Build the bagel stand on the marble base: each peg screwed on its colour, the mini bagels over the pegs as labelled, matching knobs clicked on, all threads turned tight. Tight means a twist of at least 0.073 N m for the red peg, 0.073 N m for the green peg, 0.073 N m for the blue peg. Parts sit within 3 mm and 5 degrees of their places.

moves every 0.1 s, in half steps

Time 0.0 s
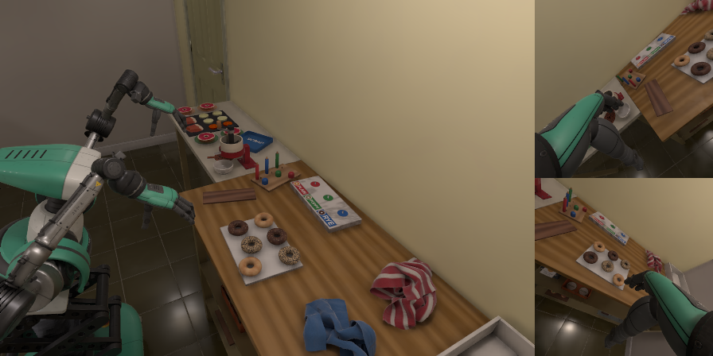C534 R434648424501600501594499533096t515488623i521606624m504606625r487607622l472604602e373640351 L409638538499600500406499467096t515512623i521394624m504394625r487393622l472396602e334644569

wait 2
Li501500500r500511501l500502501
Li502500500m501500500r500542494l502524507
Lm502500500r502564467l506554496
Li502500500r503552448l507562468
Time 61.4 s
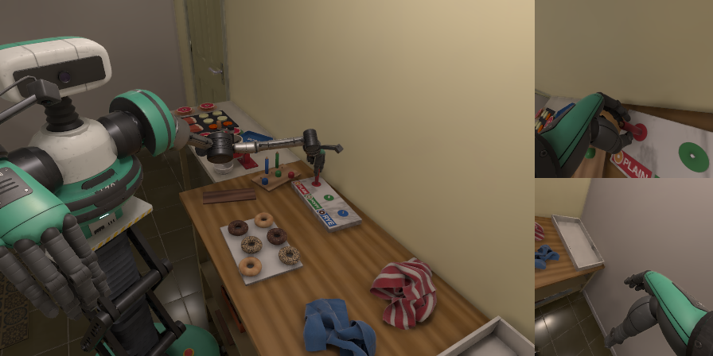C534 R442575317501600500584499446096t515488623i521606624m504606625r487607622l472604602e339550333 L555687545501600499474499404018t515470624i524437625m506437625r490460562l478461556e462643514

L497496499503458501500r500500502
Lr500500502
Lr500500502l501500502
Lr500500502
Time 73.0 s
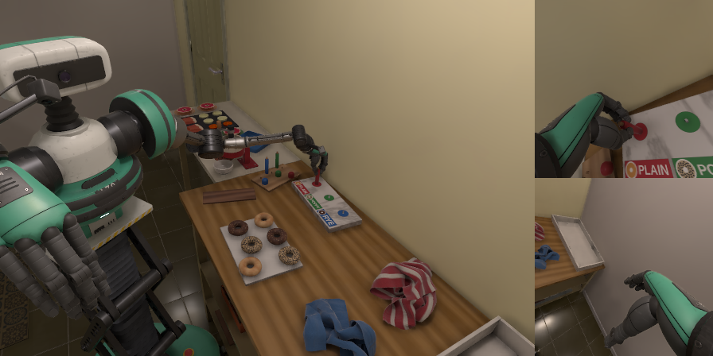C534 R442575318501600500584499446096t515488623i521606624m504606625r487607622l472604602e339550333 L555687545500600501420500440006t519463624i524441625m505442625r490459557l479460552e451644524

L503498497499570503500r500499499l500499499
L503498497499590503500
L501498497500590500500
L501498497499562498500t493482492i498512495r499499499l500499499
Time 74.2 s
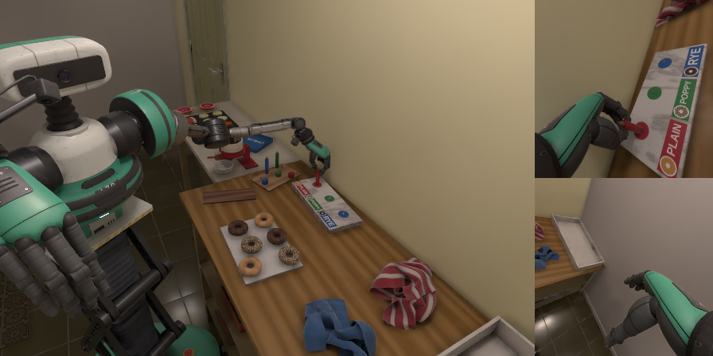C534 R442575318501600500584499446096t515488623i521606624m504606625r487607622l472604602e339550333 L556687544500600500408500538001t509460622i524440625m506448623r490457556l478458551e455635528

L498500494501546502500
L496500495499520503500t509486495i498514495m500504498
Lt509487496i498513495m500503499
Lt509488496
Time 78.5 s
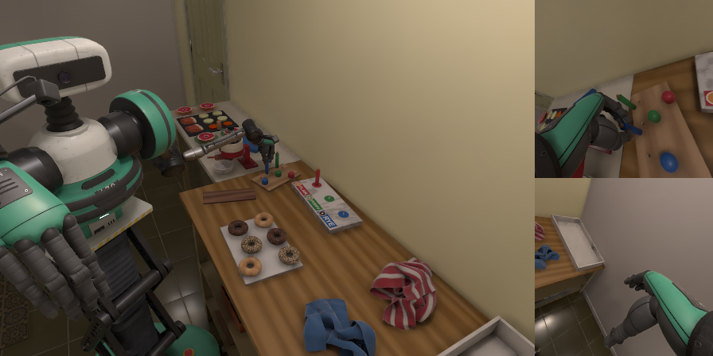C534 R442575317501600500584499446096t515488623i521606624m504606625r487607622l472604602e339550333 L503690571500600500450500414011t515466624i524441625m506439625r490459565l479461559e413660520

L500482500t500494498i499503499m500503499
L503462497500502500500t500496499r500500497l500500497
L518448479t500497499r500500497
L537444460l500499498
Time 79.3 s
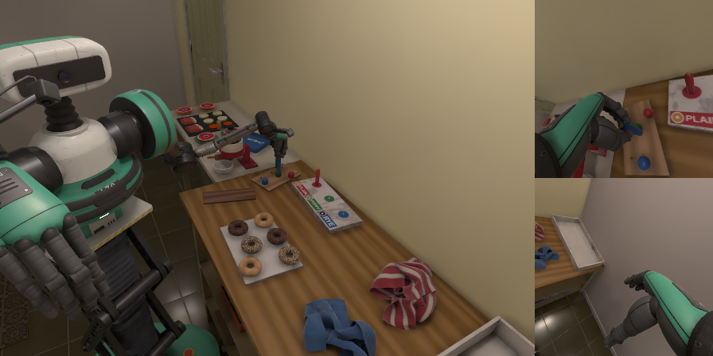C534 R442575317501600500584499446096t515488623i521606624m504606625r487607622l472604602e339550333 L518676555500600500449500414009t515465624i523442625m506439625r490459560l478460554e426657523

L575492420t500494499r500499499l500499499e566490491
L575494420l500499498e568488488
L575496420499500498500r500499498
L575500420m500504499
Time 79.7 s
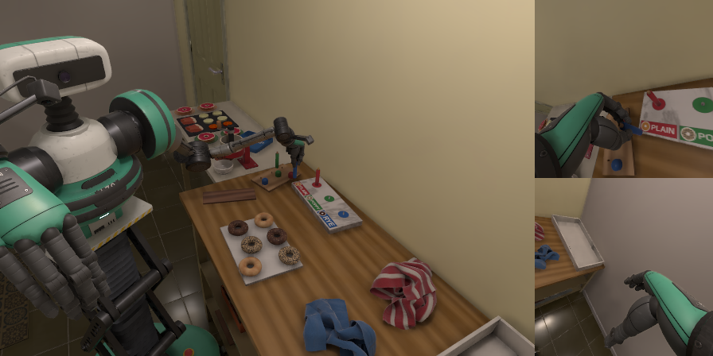C534 R442575317501600500584499446096t515488623i521606624m504606625r487607622l472604602e339550333 L533675538499600500449500414009t515465624i523442625m506439625r490458558l478459553e440655520

L575500420
L574502418
L575504420
L575506420
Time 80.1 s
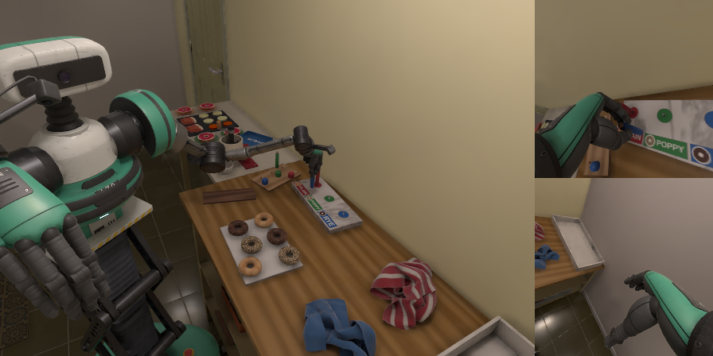C534 R442575317501600500584499446096t515488623i521606624m504606625r487607622l472604602e339550333 L549675521499600500449500414009t515465624i523442625m506439625r490458558l478459552e455652512

L575506420
L574508418
L575512420
L572518424
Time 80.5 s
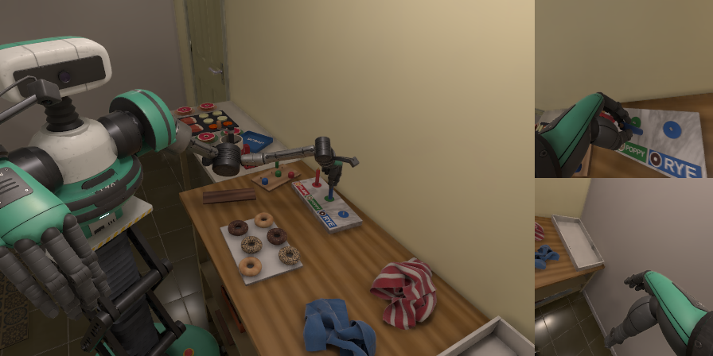C534 R442575317501600500584499446096t515488623i521606624m504606625r487607622l472604602e339550333 L565677505499600500449500414009t515465624i523442625m506439625r490458557l478459552e469646499

L560524434
L544528449
L523520473
hold
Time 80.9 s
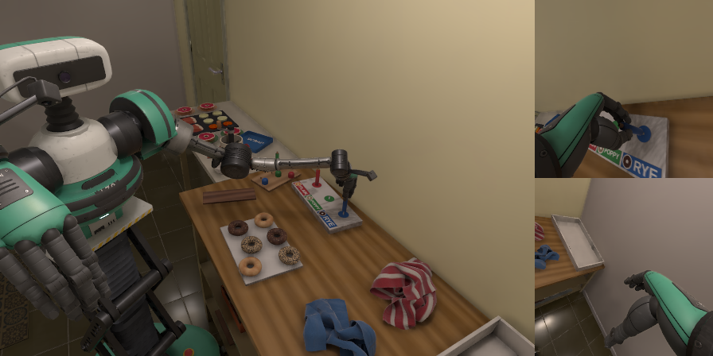C534 R442575317501600500584499446096t515488623i521606624m504606625r487607622l472604602e339550333 L574681494499600500449500414009t515465624i523442625m506439625r490458557l478459552e477640487

L500502500i500501500
Lt500496498m500503498r500500501
Ll501500501
Lt500496499
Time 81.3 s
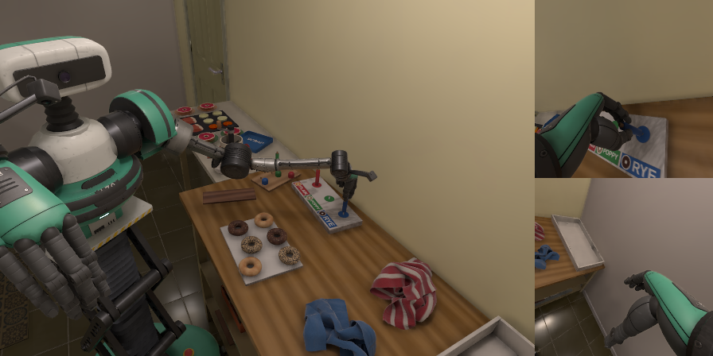C534 R442575317501600500584499446096t515488623i521606624m504606625r487607622l472604602e339550333 L575682494500600500449500414009t515465624i523442625m506439625r490458558l478459553e477640487

L497502499i500501500m500503499r500501501
L496504499
L496506501
L496508501
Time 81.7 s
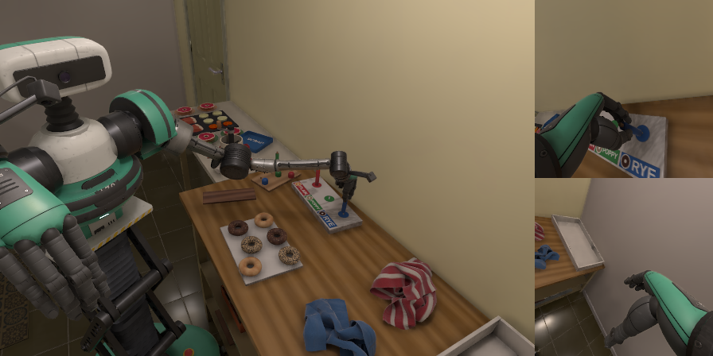C534 R442575317501600500584499446096t515488623i521606624m504606625r487607622l472604602e339550333 L574683494500600500449500414009t515465624i524442626m506439625r490459559l479459553e477641487

L498508501
L500508500
L500510500
L500512500t500494498
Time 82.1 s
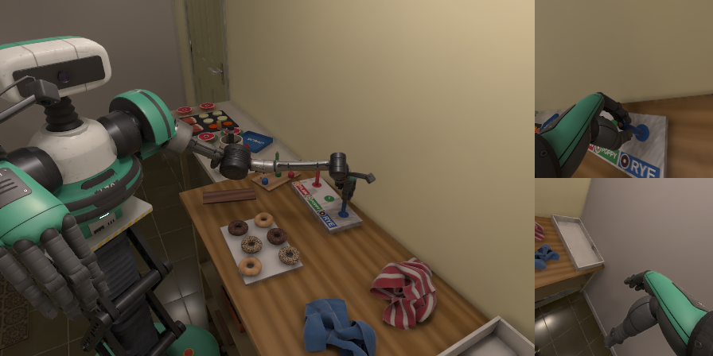C534 R442575317501600500584499446096t515488623i521606624m504606625r487607622l472604602e339550333 L574684494500600500449500414009t515465624i524442626m506439625r490459559l479459553e476641487

Li500502499m500504498r500499499
Lt500496499i500501500m500503499
Lt500496499m500504499
Lt500495499i500501500
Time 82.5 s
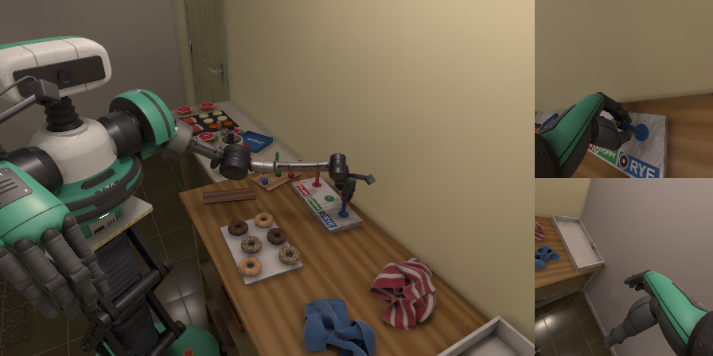C534 R442575317501600500584499446096t515488623i521606624m504606625r487607622l472604602e339550333 L574685494500600500449500414009t515465624i524442626m506439625r490458559l479459553e476641487

Lt500494498
L502496499l500500499
L502490499r499500499
L500488500t500495498
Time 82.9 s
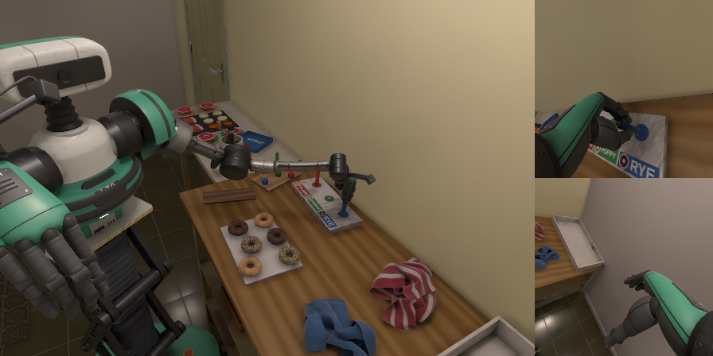C534 R442575317501600500584499446096t515488623i521606624m504606625r487607622l472604602e339550333 L574685494500600500449500414009t515464624i524442626m506439625r490458558l479459553e476641487

L500488500t500497499
L498492501r500500501l500500501
hold
hold
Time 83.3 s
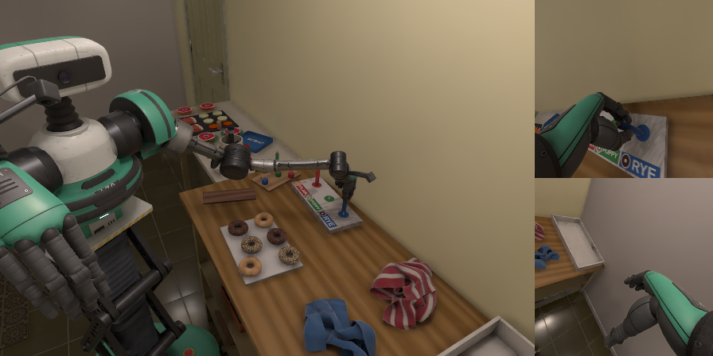C534 R442575317501600500584499446096t515488623i521606624m504606625r487607622l472604602e339550333 L574683494500600500449500414009t515465624i524442626m506439625r490458559l478459553e476641487

hold
L503502501
L501504504
L501506502
L501508502
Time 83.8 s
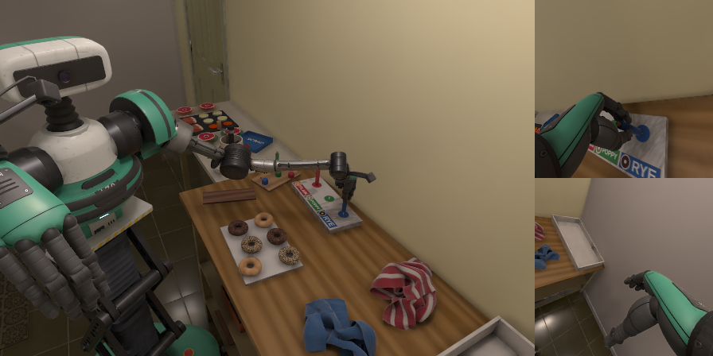C534 R442575317501600500584499446096t515488623i521606624m504606625r487607622l472604602e339550333 L574684494500600500449500414009t516465624i524442626m506439625r490458559l478459553e477641487

L500508500
L500508500
L500510500
L500508500
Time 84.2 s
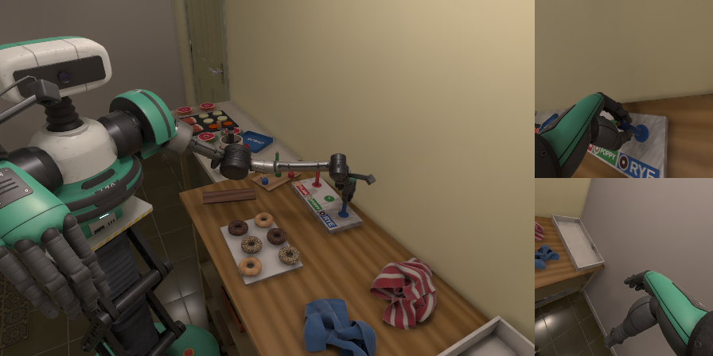C534 R442575317501600500584499446096t515488623i521606624m504606625r487607622l472604602e339550333 L575686494500600500449500414009t516465624i524442626m506439625r490458559l478459553e476641487

hold
hold
hold
L498506501t501492498i499502499m500505498
L498508501t501490497i499503498m499506497r500500499l501500499
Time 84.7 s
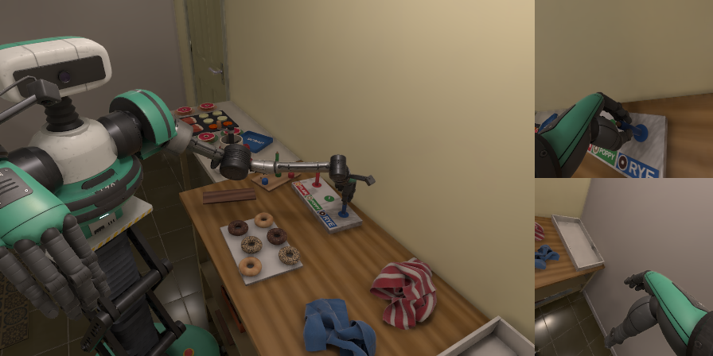C534 R442575317501600500584499446096t515488623i521606624m504606625r487607622l472604602e339550333 L574687494500600500449500414009t516465624i524443626m506439625r490458559l478459553e476641487

L499506498500504500500i499504499m499507497r500499498
L500504500500508500500t500487496i499505499l500499498
L500502500500516500500t500486496r500499498
L499502498500528500500t500485495i499507497m500506497
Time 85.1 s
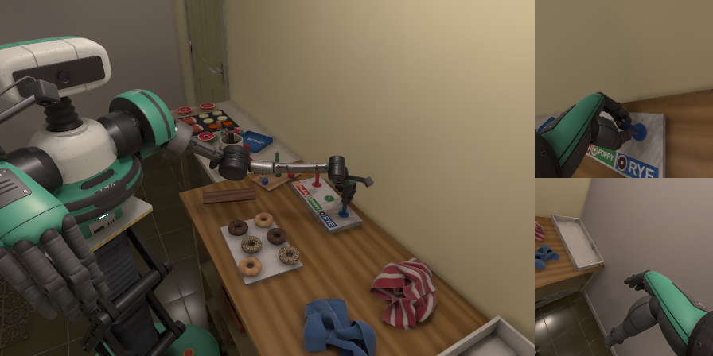C534 R442575317501600500584499446096t515488623i521606624m504606625r487607622l472604602e339550333 L574687494500600500444500417007t516464624i524442626m505441625r490457557l478458552e475643488

L499504498501548502500
L500504500501568502500t500487495i498507497m500507497e467520559
L500502500499582503500
L500502500498588501500
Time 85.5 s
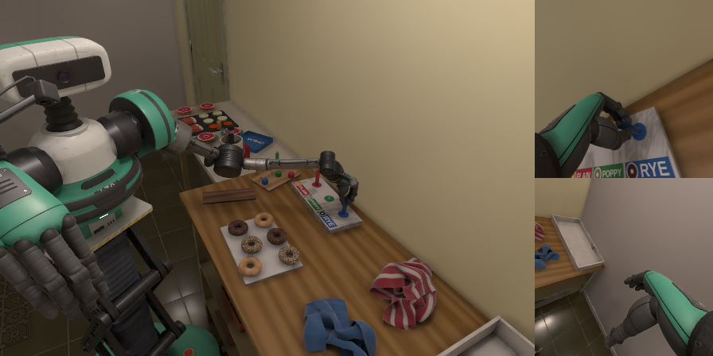C534 R442575317501600500584499446096t515488623i521606624m504606625r487607622l472604602e339550333 L574687493499600500414500449006t516463623i524443625m505440624r490457556l478458551e469646499

L500504500500592500500
L502502499500592500500
L503504501500592500500
L503504501498592501500
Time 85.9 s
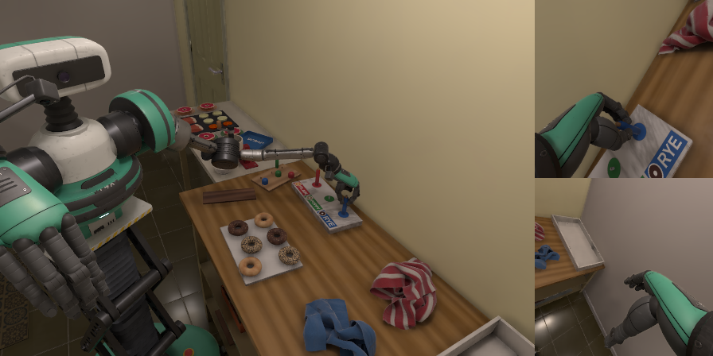C534 R441575317502600500584499446096t515488623i521606624m504606625r487607622l472604602e339550333 L574687494500600501401500513007t516464624i523444625m505441624r490457556l478458551e467644508

L503504501499592503500t500486495i499504498
L503506501501586502500
L502504499500556500500
hold
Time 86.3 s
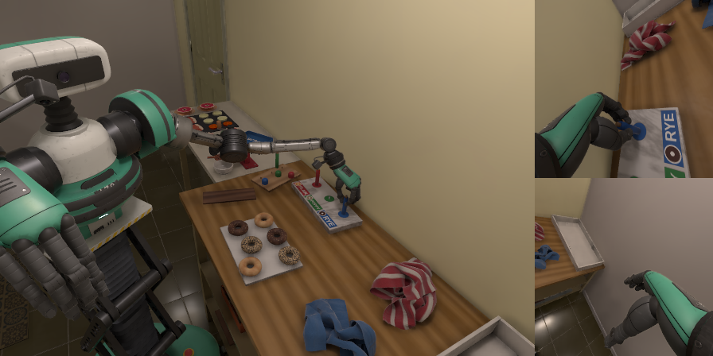C534 R441575317502600500584499446096t515488623i521606624m504606625r487607622l472604602e339550333 L574687494500600501423499564007t516464624i523443624m505441624r490457556l478458551e474635504

hold
hold
L504502499t498489496i499503499m501504498
L504498499500496500500t499496499i500501500m500502500
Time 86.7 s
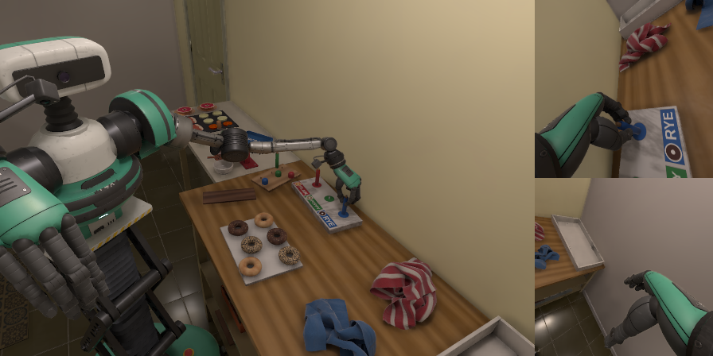C534 R441575317501600500584499446096t515488623i521606624m504606625r487607622l472604602e339550333 L574687494500600500424500565007t516464624i523443624m506441624r490457556l478458551e475635504

L504498499500484500500t500501500i500499500m500499500
L504498499499466498500t500501500i500499500
L504500499499440498500t500501500i500498500m500498500
L501500497499416498500t500501500i500497500m500497500
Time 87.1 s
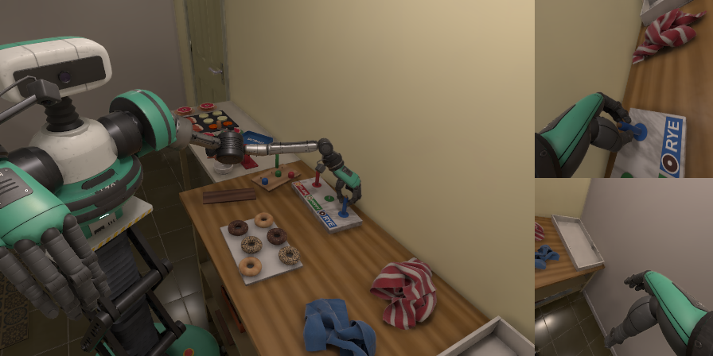C534 R442575317501600500584499446096t515488623i521606624m504606625r487607622l472604602e339550333 L574687494499600501407499537013t516468624i524441625m505440624r490457556l478458551e470639507

L499498496499404498500t500500499m500499500
L501498496499400496500
L501500497499400498500i500499500m500499500r500501501l500501501
L502500499499400498500t499502500i500498500r500500503
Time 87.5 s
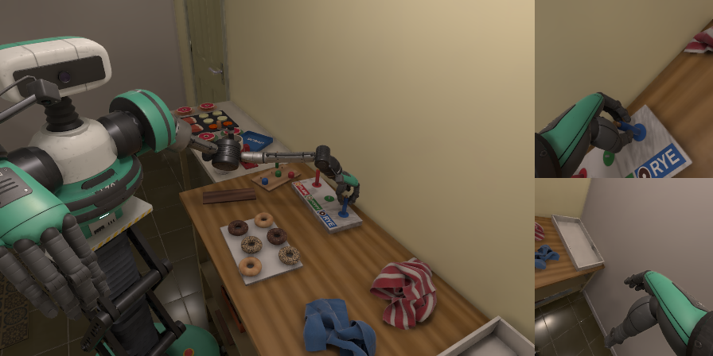C534 R442575317501600500584499446096t515488623i521606624m504606625r487607622l472604602e339550333 L574687494500600499406500467014t516468623i524439625m505438624r490458557l478458552e467645505

L500500500500400500500t499502501l501503503
L500500500502400499500i500498501m501499501r500501504l501502503
L499498498502406499500m501499501r500501504l501502504
L499498498502412499500r500500503l500500505
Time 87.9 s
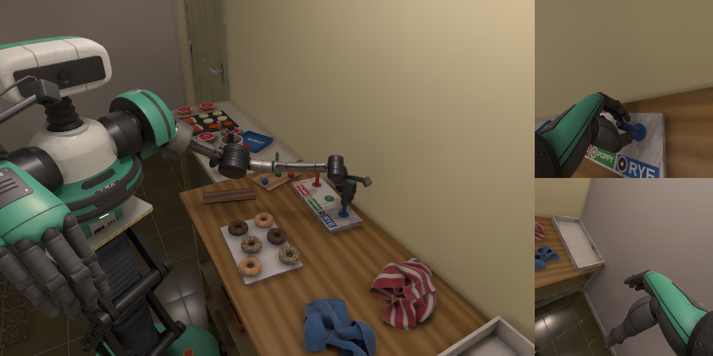C534 R442575317501600500584499446096t515488623i521606624m504606625r487607622l472604602e339550333 L575687494501600499449500414018t515470624i524437626m506437625r490458562l479461556e475642490

L499498498501436502500i500499500r500502504
L497498499501470502500t500501500r500502504
Ll501500501
Ll501500501
